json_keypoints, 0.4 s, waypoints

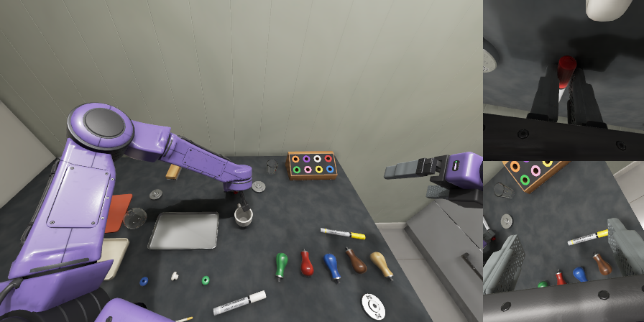R 475 -266 1120, 54 25 -80, 0 -95 -30, 94. L 560 176 841, 45 22 -87, -43 90 1, 16. Base. Head 16 43. Camera 129 23 1422, 70 20 -69, 28 -96 0
{"right": {"points": [410.2, -296.0, 1216.9, 474.9, -211.3, 1137.7, 474.4, -319.9, 1103.1]}, "left": {"points": [505.8, 149.9, 945.0, 551.9, 192.5, 841.2, 567.3, 160.4, 841.0]}, "base": [0.0, 0.0, 0.000], "head": [0.285, 0.758]}

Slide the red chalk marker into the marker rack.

{"right": {"points": [410.3, -296.0, 1216.9, 475.0, -211.2, 1137.6, 474.5, -319.9, 1103.1]}, "left": {"points": [507.7, 130.0, 1000.4, 559.7, 161.3, 896.4, 569.7, 143.6, 898.1]}, "base": [0.1, 0.0, 0.000]}
